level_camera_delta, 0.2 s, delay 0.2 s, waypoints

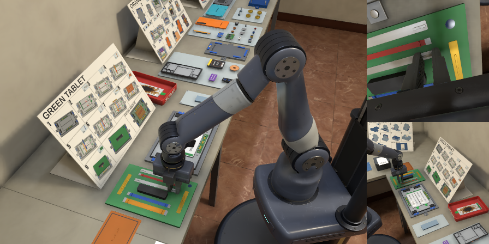R -29 873 642, 0 100 0, 94 0 -33, 15. Camera 1673, 0 68 73, 100 0 0

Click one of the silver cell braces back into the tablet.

R501480500499501500485
